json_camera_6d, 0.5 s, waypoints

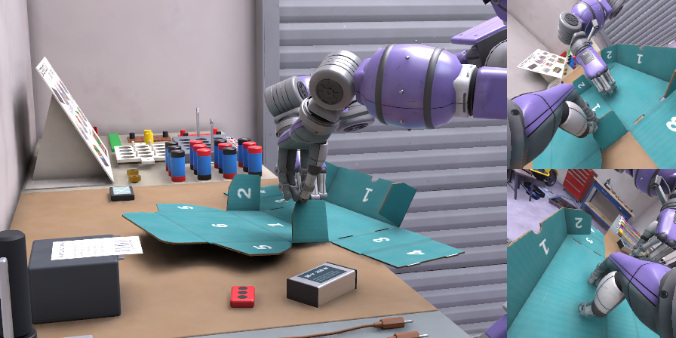R 101 73 1377, -5 98 18, 30 19 -93, 41, tips 18 19 125, 21 73 125, 4 77 125, -12 78 122. L 81 40 1212, -7 98 19, 39 20 -90, 0, tips 14 -42 124, 22 -51 126, 4 -48 123, -12 -47 122. Base. Camera 1197, -1 -98 -21
{"right": {"position": [0.101, 0.073, 1.377], "rotation": [0.951, -0.006, 0.309, 0.305, 0.192, -0.933], "gripper": 0.041, "thumb": [0.018, 0.019, 0.125], "index": [0.021, 0.073, 0.125], "middle": [0.004, 0.077, 0.125], "ring": [-0.012, 0.078, 0.122]}, "left": {"position": [0.081, 0.040, 1.212], "rotation": [0.918, -0.009, 0.396, 0.389, 0.203, -0.899], "gripper": 0.000, "thumb": [0.014, -0.042, 0.124], "index": [0.022, -0.051, 0.126], "middle": [0.004, -0.048, 0.123], "ring": [-0.012, -0.047, 0.122]}, "base": [0.000, 0.000, 0.000]}

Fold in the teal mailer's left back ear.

{"right": {"position": [0.098, 0.088, 1.381], "rotation": [0.952, -0.008, 0.306, 0.302, 0.190, -0.934], "gripper": 0.044, "thumb": [0.013, 0.018, 0.125], "index": [0.020, 0.076, 0.126], "middle": [0.004, 0.076, 0.125], "ring": [-0.012, 0.077, 0.121]}, "left": {"position": [0.127, 0.076, 1.233], "rotation": [0.919, 0.039, 0.393, 0.378, 0.201, -0.904], "gripper": 0.000, "thumb": [0.015, -0.045, 0.123], "index": [0.022, -0.047, 0.124], "middle": [0.004, -0.049, 0.124], "ring": [-0.012, -0.047, 0.122]}, "base": [0.000, 0.000, 0.000]}
